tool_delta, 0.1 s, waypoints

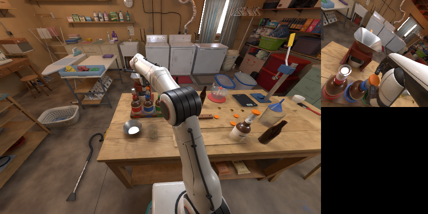R -109 472 751, 1 100 1, 21 -2 98, 25, tips 24 34 154, 24 97 156, 9 64 90, -14 61 80, -31 59 73. Base. Camera 747, 0 66 75, 100 0 0

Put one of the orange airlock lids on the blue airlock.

R500500497500500500501t500499500i500501499m500500500r500500499l501500500 B500500500
